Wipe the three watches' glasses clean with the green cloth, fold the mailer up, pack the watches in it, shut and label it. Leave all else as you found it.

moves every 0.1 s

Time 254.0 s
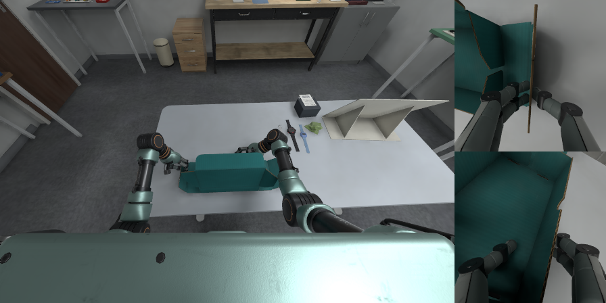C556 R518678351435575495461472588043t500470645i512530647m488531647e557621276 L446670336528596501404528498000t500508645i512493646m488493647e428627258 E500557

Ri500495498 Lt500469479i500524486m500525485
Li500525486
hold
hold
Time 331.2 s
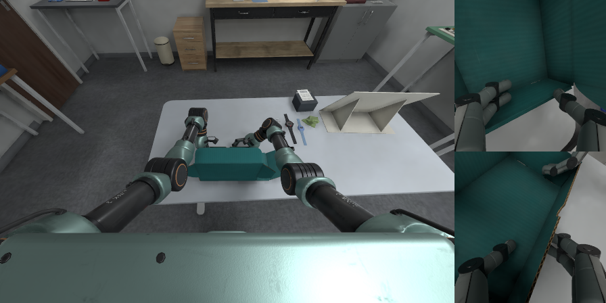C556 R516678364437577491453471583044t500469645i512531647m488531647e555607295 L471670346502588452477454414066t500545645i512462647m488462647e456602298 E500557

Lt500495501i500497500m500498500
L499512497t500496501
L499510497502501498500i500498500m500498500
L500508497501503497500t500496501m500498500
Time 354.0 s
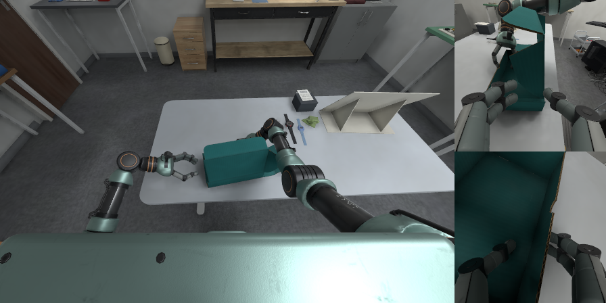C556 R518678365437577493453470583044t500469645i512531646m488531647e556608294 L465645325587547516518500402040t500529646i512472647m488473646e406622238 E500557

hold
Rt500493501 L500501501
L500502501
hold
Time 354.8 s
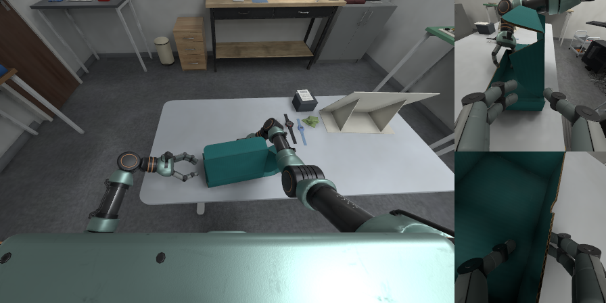C556 R518678364437577493453470583044t500469645i512531646m488531647e556608294 L465645325587547516518500402040t500529646i512472647m488473646e406623238 E500557

L495503523
L491506542500500501500
Rt500493502 L495509550501501503500
L505511548503502507500
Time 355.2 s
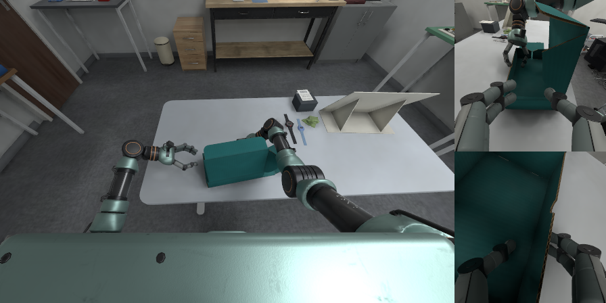C556 R518678364437577493453470583044t500469645i512531646m488531647e556608294 L463648341586548515516502401044t500531646i512470647m488470647e411624250 E500557

L519513538506503512500
L529514531508504515500
L534515527508505517500
L535516526509505517500
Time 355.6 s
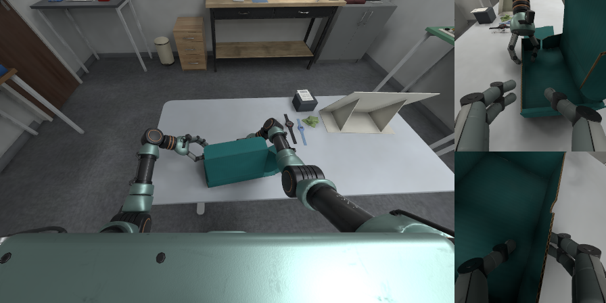C556 R518678364437577493453470583044t500469645i512531646m488531647e556608294 L475654353576563516508515401044t500531646i512470647m488470647e428625264 E500557

L533518523508504516500
L530522519507503514500
L525526512
L519531506
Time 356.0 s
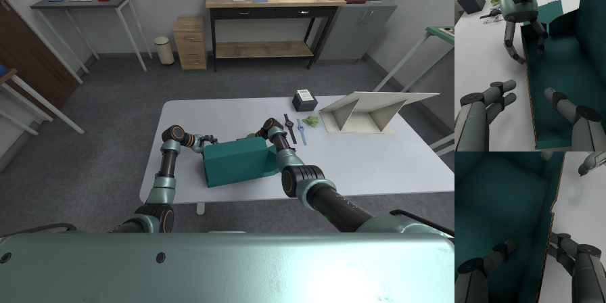C556 R517678364437577492453470583044t500469645i512531646m488531647e556608294 L486664359566572519501524403044t500531646i512470647m488470647e444624269 E500557

Rt500494502 L514532502500500501500
L512530500
L509526497
L507523495
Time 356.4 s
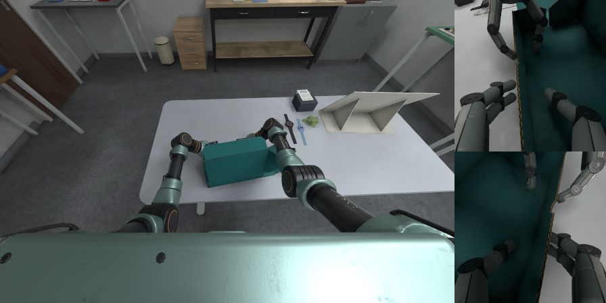C556 R517678364437577492453470583044t500469645i512531646m488531647e556608294 L491675359566573518501524403044t500531646i512470647m488470647e448624269 E500557

L504520496
L501518499
R497511497501503500500 L497511503500502500500
R495511498501505500500 L494510505500505501500t500501500
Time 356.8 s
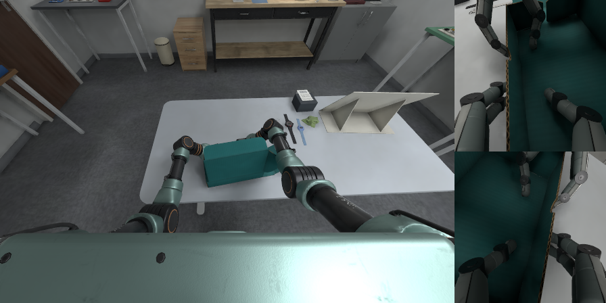C556 R517678365437578495455469584044t500470645i512531646m488531647e556609294 L492679359567572517499524403044t500531645i512470647m488470647e448624271 E500557

R493511498501507501500t500493502 L491510508501507501500
R491511497500507501500 L489510510501507502500
R490512495499507501500 L488510510501507502500t500501501
R489512495499507501500 L488510509501507502500
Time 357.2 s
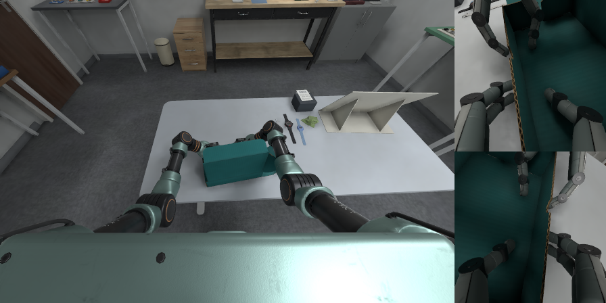C556 R516678366437578502463468587046t500468646i512531646m488531647e555612290 L489679362569572510490524403043t500530645i512470647m488470647e445621278 E500557

R490512495499508501500 L487510509501508501500
R490512495498507501500t500496501 L488510509501507501500t500503502
L491509508t500504502
L494510506501502502500t500505502
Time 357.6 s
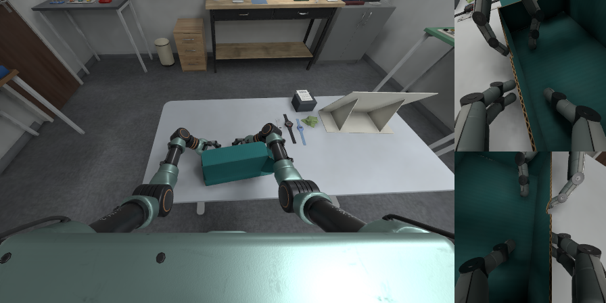C556 R514678367437577507470467589045t500468646i512531646m488531647e553615287 L487679364569572506483524404043t500530645i512470647m488470647e443617285 E500557

Rt500496500 L495510504
Lt500505501
L495510503t500505501
L497506501
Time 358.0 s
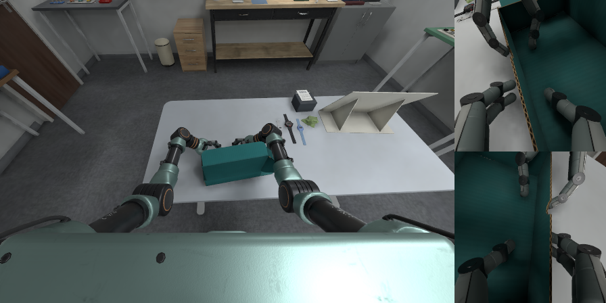C556 R514678367436577507470467589045t500468646i512531646m488531647e553615287 L487679364569572506483524405043t500530646i512470647m488470647e444617286 E500557

L499503498t500506501
Rt500497500 L501501495
L502501494
R499503503499500500500t500499500 L499503504t500504500
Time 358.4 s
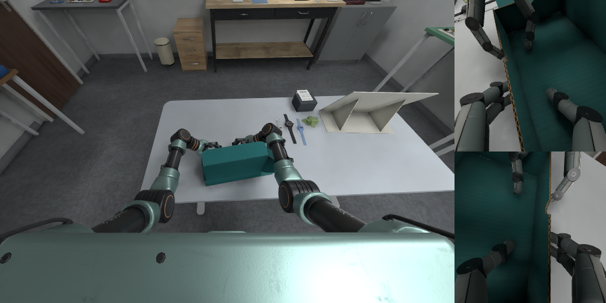C556 R514678366437577507470467589046t500467645i512531646m488531647e554615286 L488678361568573506482525405047t500534646i512470647m488470647e445619281 E500557

L498503508499500500500
Rt500501500 Lt500501500
Rt500502500 Lt500499500
R498507496 Lt500497500
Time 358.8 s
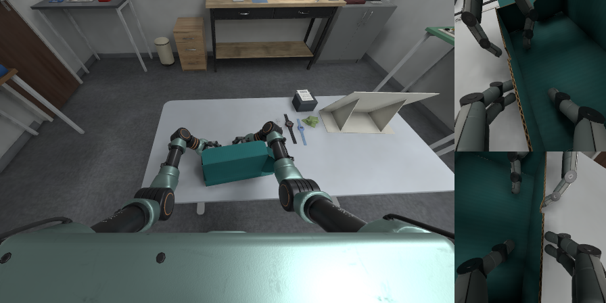C556 R515676367437577508470466589046t500467646i512531646m488531647e554615286 L488678362568573505482524405049t500536646i512469647m488470647e445619282 E500557

R500501502500500500500
R501498503t500501500 Lt500496500
R502497502 Lt500496499
R503498498 Lt500496499
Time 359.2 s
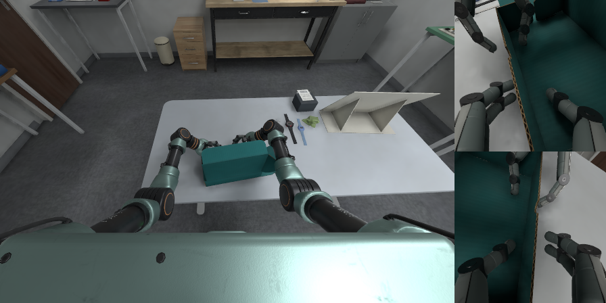C556 R516674368437577508470465589045t500468646i512531646m488531647e555615285 L488678361568573505482524404046t500533646i512469647m488470647e445618281 E500557

R503500497
Lt500498500
hold
hold
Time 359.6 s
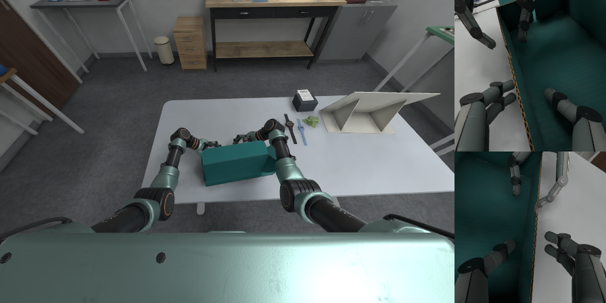C556 R516673368437577508470466589045t500468646i512531646m488531647e555615285 L488678361568573505482524405044t500531645i512469647m488470647e445619281 E500557

R507483503500500500500t500498500i500502500m500502500
R516467505t500496500i500504500m500504500
R527461504t500488500i500512500m500513500
R535468498t500481500i500520500m500520500
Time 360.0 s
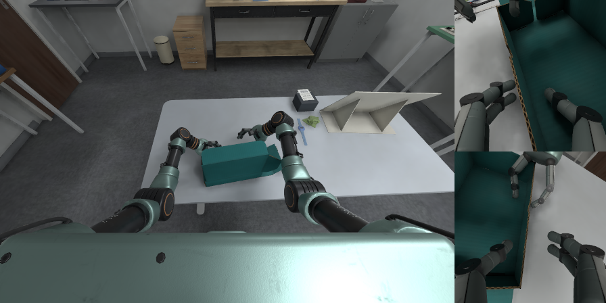C557 R524661368437577508470466589060t500460646i512538646m488538647e559615283 L488678360568573505482523404044t500531645i512469647m488470647e445618279 E500557

R544478492t500477500i500524500m500524500
R549485489
R553490487 Lt500501501
R553491487499500501500
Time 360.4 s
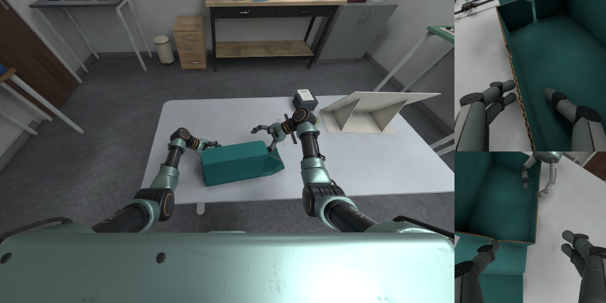C557 R544655364437577508470466589100t500441646i512558647m488558647e572616280 L488678360568573505482523404043t500530645i512469647m488470647e445619279 E500557

R547497486497503502500
R537502487494506504500t500499500 Lt500502500
R529507487491510506500
R525509488489512508500
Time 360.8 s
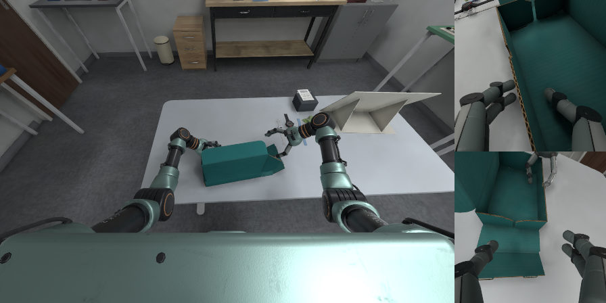C557 R559656358433573508482473594101t500440646i512559646m488559647e585615276 L488678360568573505482524404044t500531645i512469647m488470647e445619279 E500557

R522511488489513509500
R521511488489513509500 Lt500502501
R520513487488513508500
R520511488489512507500 Lt500503501
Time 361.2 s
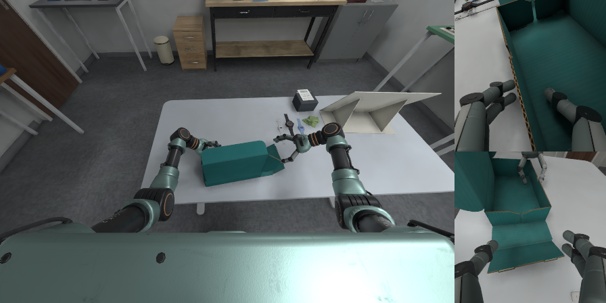C557 R567661354426566510502488599102t500440646i512559646m488559647e592614271 L488678361568573505482524405044t500531645i512469647m488470647e444619280 E500557

R512507492493507505500
R504502497
hold
hold
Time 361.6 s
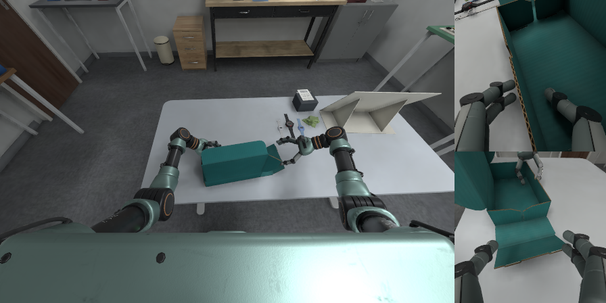C557 R569662353424564510506492599102t500440646i512559646m488559647e594614270 L488678361568573505482524405044t500531645i512469647m488470647e444619280 E500557

hold
Lt500503501
B500500501
B500498502
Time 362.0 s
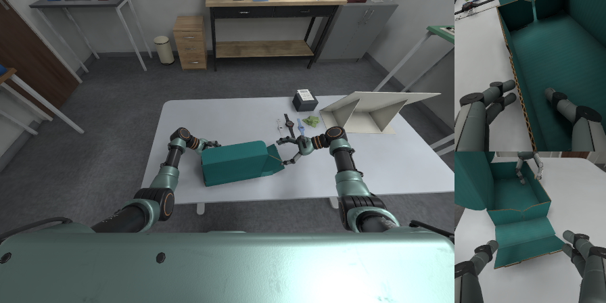C557 R569662353424564510506492599102t500440646i512559646m488559647e594614270 L488678361568573505482524405044t500531646i512469647m488470647e444619280 E500557

L499502498500501500500t500504500 B501495505
L498502498500502500500 B501491507
B501489510
L498501499501502500500 B501487511
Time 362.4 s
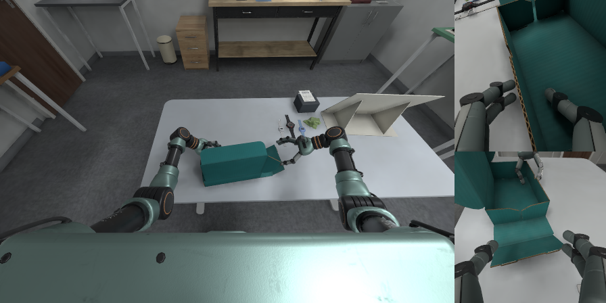C557 R569662353424564510506492599102t500440646i512559646m488559647e594614269 L487678360568573504480523405044t500531645i512469647m488470647e444618281 E500557

L498501498501503500500t500504501 B502486513
L497501498500503500500 B502484513
R500500499500501500500 L497501498500503500500 B502484514
L497501498500503500500 B502484513
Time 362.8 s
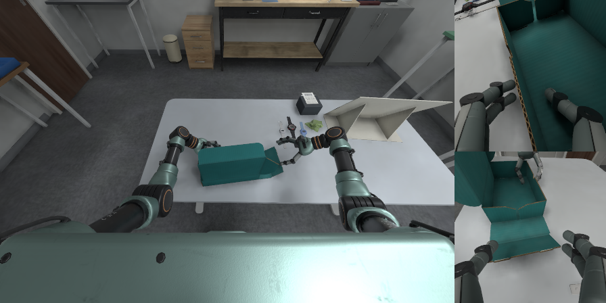C557 R569662352424564510507492599102t500440646i512559646m488559647e594614269 L486678360568573501476524406045t500531645i512469647m488470647e443617282 E500557

L498501498 B502486512
R499498499 L498502498500502500500 B501486512
L499502499501502500500t500504501 B501489510
L499501498 B501491508
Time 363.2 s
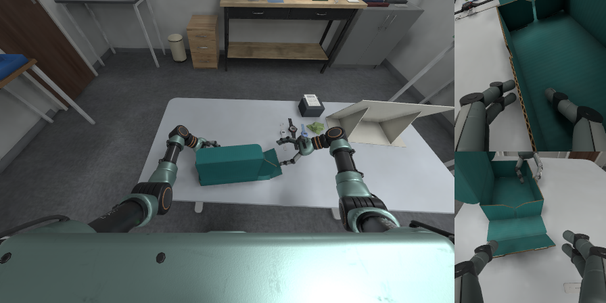C557 R569662353424564511507492599102t500440646i512559646m488559647e594614269 L485678361568573499473524407045t500532645i512469647m488470647e443616284 E500557

L499502498500501499500 B501494505
L499502499500501499500 B500496503
hold
Lt500503501
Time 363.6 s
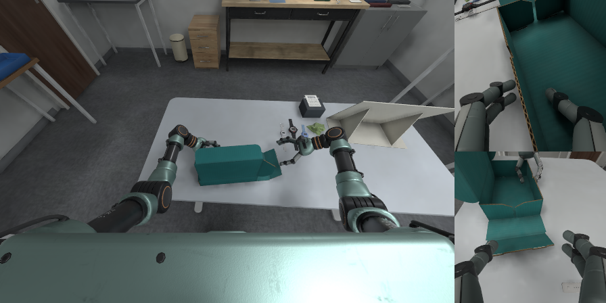C557 R569662352424564511507492599102t500440646i512559646m488559647e594614270 L485678361569573498472524407046t500532645i512469647m488470647e443616284 E500557

hold
hold
R514507487500505500500 L499502499500500500500t500503501
R527516477500509500500 L499504499
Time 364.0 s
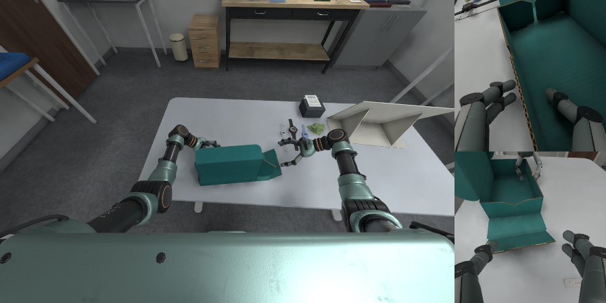C557 R571663351424564512509492599102t500440646i512559646m488559647e596614267 L486678360569573498473523407046t500532646i512469647m488470647e443615284 E500557

R528526477500508500500 L500507499
R516530488 L500509499t500502501
R501533495500501500500 L499509499
R489527500
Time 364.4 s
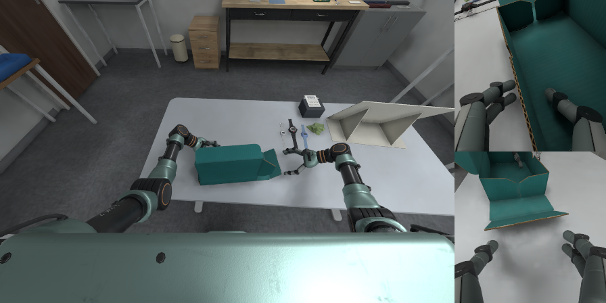C556 R578676346425564518516491598102t500440646i512559646m488559647e598615263 L485679362569572497472523407045t500532645i512469647m488470647e442614287 E500557

R481517499 L499509499
R476507498
R476502497500501499500
R477500498t500501500i500499500
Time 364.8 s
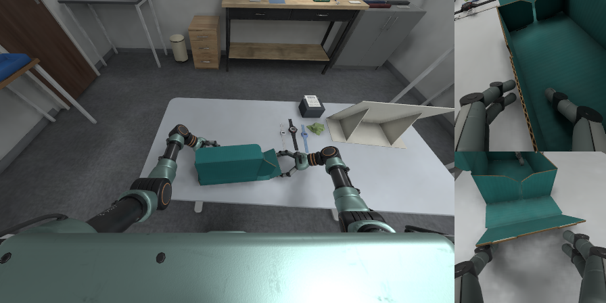C556 R569680345426564518517491598102t500440646i512559646m488559647e594618261 L485679362569572497472522406045t500531645i512469647m488470647e442614287 E500557

R479500498m500499500
R479499498t500502500i500498500m500498500
R485495498t500504500i500496500m500497500
R491489499500499500500t500510501i500492501m500493501
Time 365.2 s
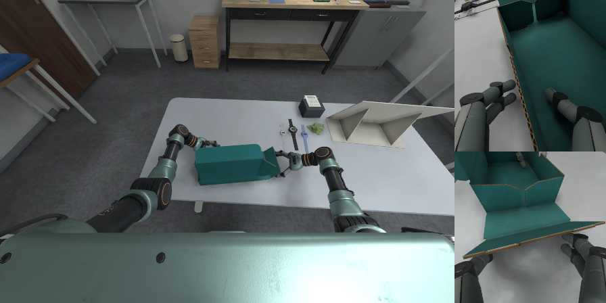C556 R562679344426565518516491598096t500443646i512556646m488557647e591621258 L485679362569573497472522406045t500532645i512469647m488470647e442614287 E500557

R492484499t500517501i500487501m500488501
R490480499500499501500t500516500i500488501m500488501
R486478499499497501500t500517499i500487500m500487500
R483479499498494501500t500492499i500505499m500504499
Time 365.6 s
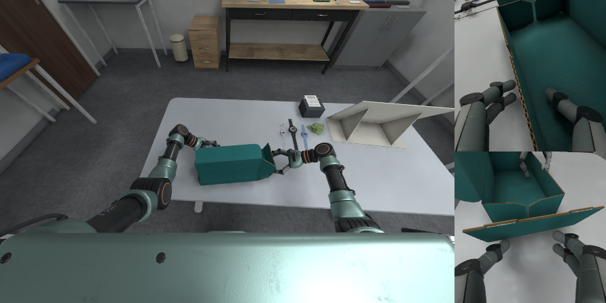C556 R559672343425564516514491599067t500459646i512543647m488544648e591621257 L485679362569573497472522406045t500532645i512469647m488470647e442614287 E500557

R480482499497491501500t500486499i500509499 Lt500503502
R478486498496489500500t500484499i500508499m500507499
R477489498495489500500t500489499i500503500
R477491498495489500500t500494499i500499500m500499500
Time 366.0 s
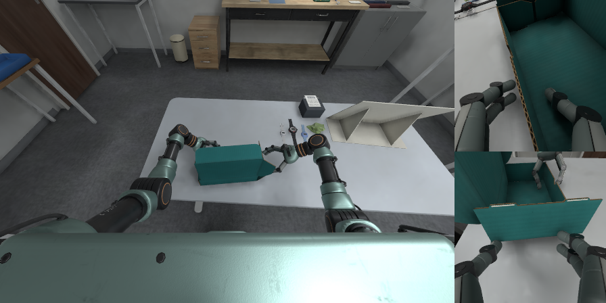C556 R550665342423564500498497600088t500445645i512550647m488550647e586621263 L485678362569573497472522406045t500532646i512469647m488470647e442614287 E500557

R479493499496491500500i500499500m500499500
R483495499498492500500t500501500 Lt500503501
R489497499t500505501
R495499499499498500500t500505501
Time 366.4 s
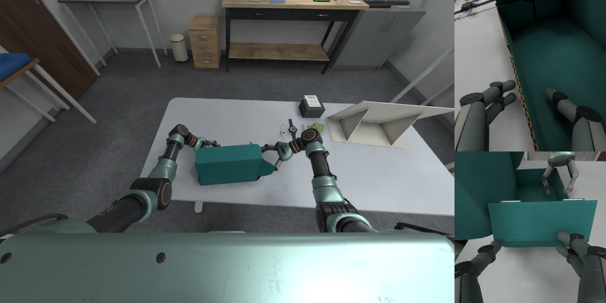C556 R544664342424564492489499599086t500446645i512550646m488549647e580621268 L485678361569572497472522406045t500532646i512469647m488470647e443614287 E500557

hold
Rt500502500
R500501501500499499500i500498501
R501502501501493499500
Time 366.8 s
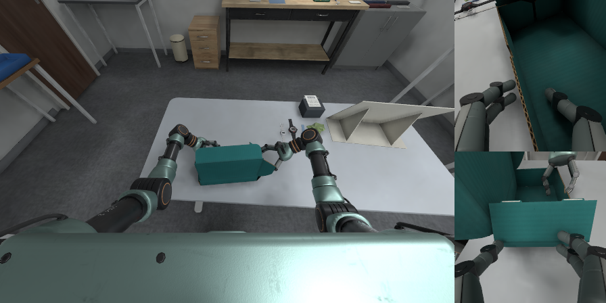C556 R544664342424564491488500599084t500449645i512550647m488549647e580621268 L485679362569572497472522406045t500532646i512469647m488470647e442614287 E500557

R503503501503486499500 Lt500503501
R504504501506484500500t500503500i500496500m500497500
R504505501510486500500t500508500i500492500m500494500
R502506500513490501500t500513500i500488500m500490500
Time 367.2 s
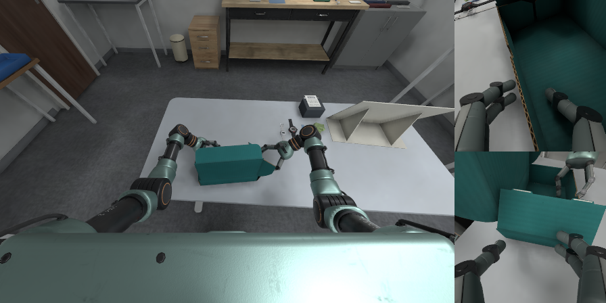C556 R546665342426566483470491595078t500452645i512549647m488547647e579619273 L485679361569572497472522406045t500532646i512469647m488470647e443614287 E500557

R501507500515494502500t500498500i500499500m500502500
R499508498515501505500i500503500
R497507498513507506500t500494500i500503500m500504500 Lt500502501
R494505497508512506500t500496500i500506500m500504500
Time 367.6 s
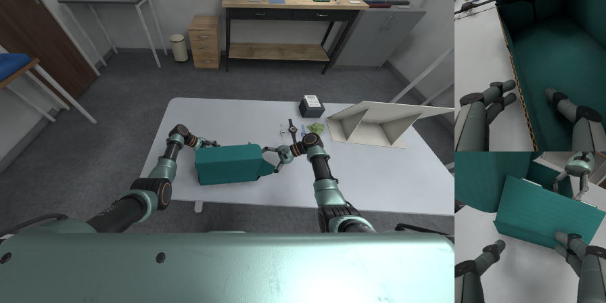C556 R546668342422563498473469591078t500452646i512547646m488547647e582622266 L485679362569573497472522406045t500531645i512469647m488470647e442614287 E500557

R492501497503514505500t500496500i500507500m500504500
R491498496501512504500t500495500i500510500m500505500 Lt500503501
R491495497503506502500t500497500m500503500
R489493498505498501500t500496500i500507500m500504500
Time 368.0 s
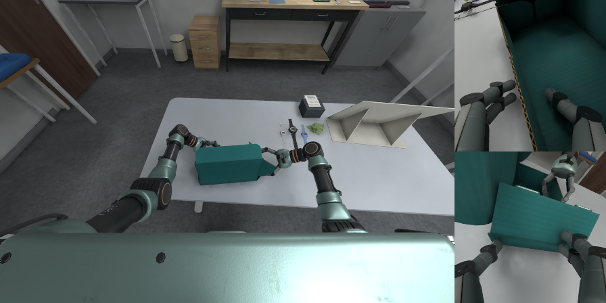C556 R543667341420559511487464592090t500447646i512556647m488552647e583624256 L485679362569572497472522406045t500531645i512469647m488470647e442614287 E500557

R487493499507491500500i500502500m500504500
R486495499506486497500t500497500i500499500
R486497499504484494500t500499500i500497500m500501500
R486499499502483491500i500497500m500499500
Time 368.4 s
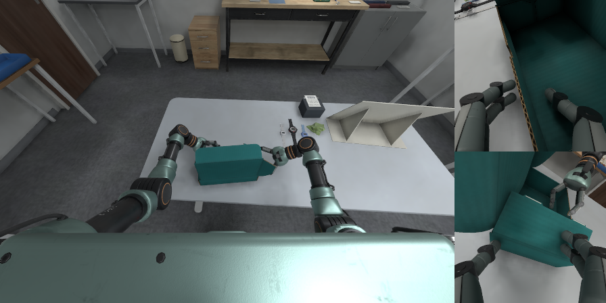C556 R538665340422563501467458585095t500444646i512556647m488556647e578625260 L485679362569573497472522406045t500532645i512469647m488470647e442614287 E500557

R488502499500484489500t500502500i500496500m500496500
R490503499500487488500t500507501i500495501m500495501 Lt500502501
R492504499500489488500t500519500i500487501m500486501
R494503500500492488500t500532497i500478500m500475500
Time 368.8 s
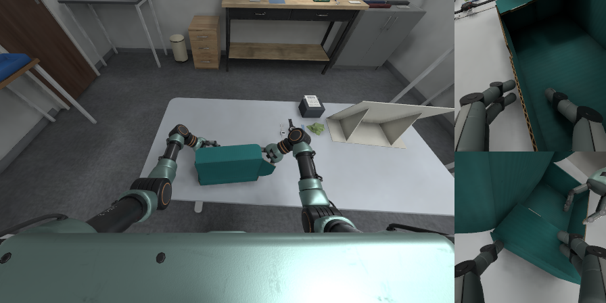C556 R535666339434574488446465577081t500451646i512547647m488552647e570624266 L485679362569573497472522406045t500531645i512469647m488470647e442614287 E500557

R494503501499495488500t500537493i500474498m500470498
R492503503497497488500t500530493i500481497m500475497
R490504504496498487500t500522495i500491498m500484498
R491504504495499488500t500508498i500503500m500495499
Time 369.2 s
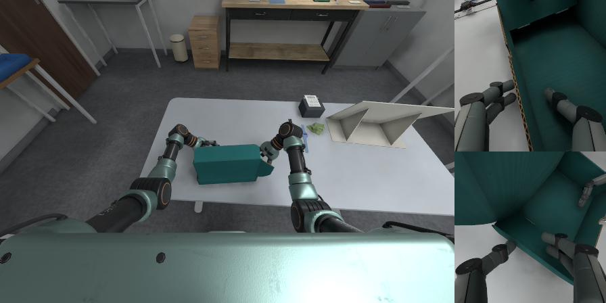C556 R534667340450584482437478574042t500469644i512525645m488532646e563623271 L484679362568573497472522407043t500530645i512469647m488470647e442614287 E500557

R493504504495501490500t500501500i500507501m500500501 Lt500504502
R494505505495502491500t500487502i500518502m500512501 Lt500505502
R495505505495501491500t500484502i500517501m500515501
R497505503496501494500t500485501m500515500 Lt500506502
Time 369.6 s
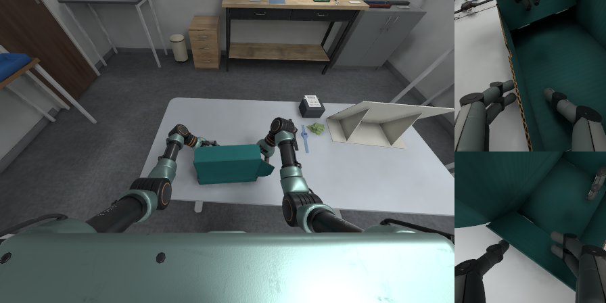C556 R533669341460589476435491575070t500455646i512542647m488543647e557621276 L485679362569573497472522407043t500530645i512469647m488470647e443614287 E500557

R500503500498501497500t500490500m500510500
Rt500494500m500506500 Lt500506502
R501500500
Rt500505500i500497500m500497500
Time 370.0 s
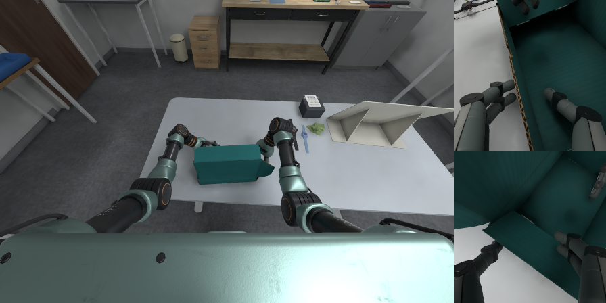C556 R533669341461589476435492576083t500448646i512545647m488551646e556621276 L485679362569573497472523407043t500530645i512469647m488470647e443614287 E500557

Rt500513500i500492500m500491500
Rt500520499i500487500m500485500 Lt500507502
R498500500500502500500t500520498i500489499m500485500
R496500499500504499500t500514498i500492499
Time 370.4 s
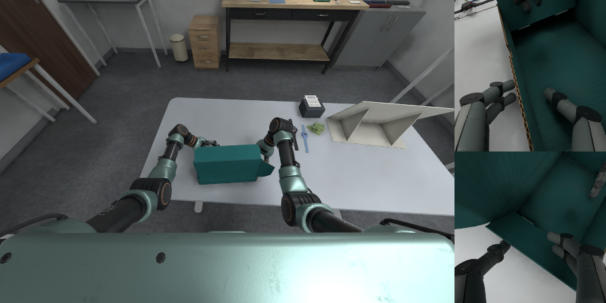C556 R533669341461589476436492577060t500460645i512533646m488542647e556621276 L485679362569573497472523407044t500530645i512469647m488470647e443614287 E500557

R495500500499504497500i500494499m500489499
R495501502498503494500t500508499i500498500m500492499
R496502503496502493500t500506500i500502501m500495500
R497502504495503492500t500502500i500507501m500499500
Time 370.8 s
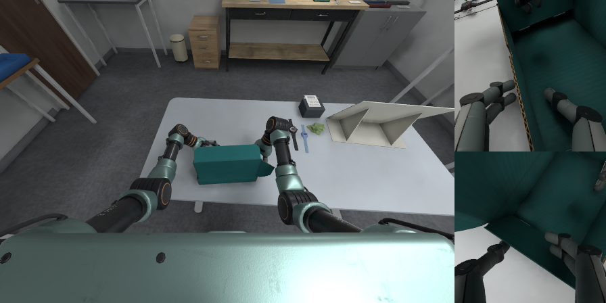C556 R533670341468591474438500578058t500459645i512531646m488538646e553620277 L485679362568573497472523407044t500531645i512469647m488470647e442614287 E500557

R498502504495504491500t500499500i500509501m500501500
R499502505494504490500t500502500i500506500m500500501
R500502505494504490500t500504500 Lt500507502
R501501505494504489500t500506500i500495500m500496500
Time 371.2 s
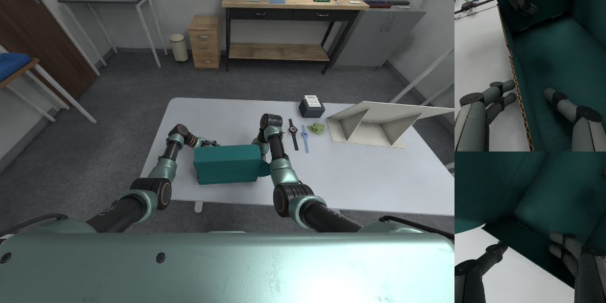C556 R533670343479592468443514581064t500457646i512538647m488538647e550617282 L485679362569573497472523407044t500531645i512469647m488470647e443614287 E500557

R502501505494504490500t500517498i500486498m500488498
R503500506494504492500t500528494i500478496m500480496
R503500505496503494500t500532492i500479495m500477495
Rt500525494i500491498m500481496
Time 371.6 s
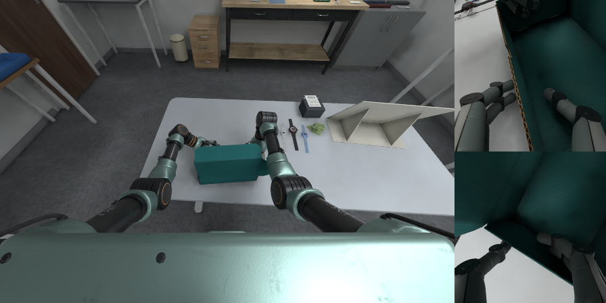C556 R534671344486592463445524580049t500462645i512519643m488537646e548613286 L485679362569573497472523407043t500530645i512469647m488470647e443614287 E500557

Rt500521496i500503501m500484498 Lt500508502
Rt500514498i500511503m500488499 Lt500509502
R501499502499504498500t500512498i500511503m500489499
R502498503495504494500t500509499i500509502m500491499
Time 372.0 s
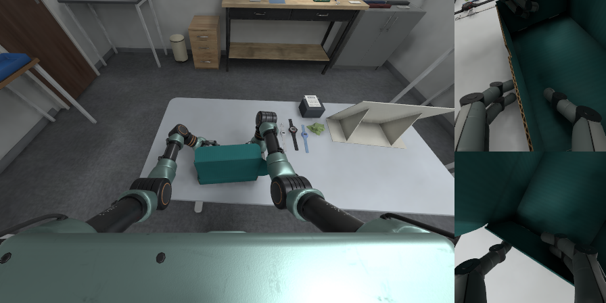C556 R534671344487592463445525580052t500462645i512526646m488538647e548613287 L485679362569573497472523407043t500530645i512469647m488470647e443614287 E500557

R503497504491504490500t500503500i500510502m500496500
R504496504488503488500t500497500i500513501m500501500
R504495503488503489500
R503495502490507489500t500497500i500507500m500501500 Lt500510501
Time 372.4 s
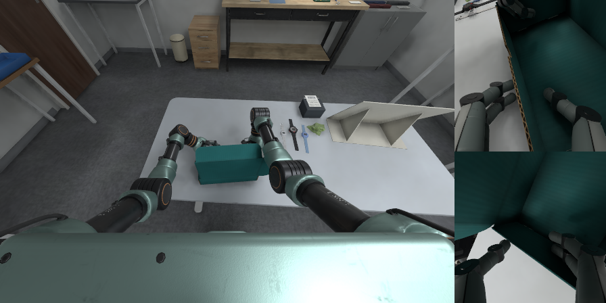C556 R535669344496587451449541576062t500460646i512537647m488541647e547604296 L486679362569572498473523407043t500530645i512469647m488470647e443614287 E500557

R502496501493511488500t500499500i500502500m500498500
R502498500496511489500t500501500m500496500
R502499500498510492500t500504500i500497500m500496500
R502500500499509494500t500510499i500492499m500492499
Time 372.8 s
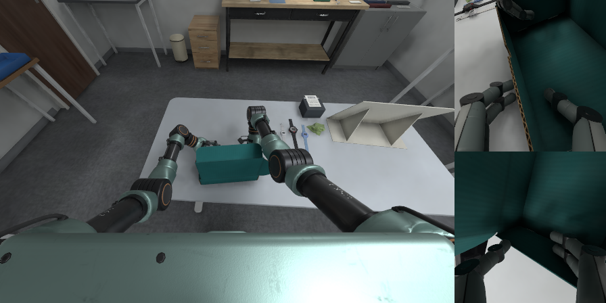C557 R533668344500583445466552578062t500461646i512538647m488544647e545597301 L486679362569572498473523407043t500530645i512469647m488470647e443614286 E500557

R503500500500508494500t500515497i500488498m500487498 Lt500511502
R504500500t500497500i500502500m500494500
R505500500500503497500
Ri500508501m500494500
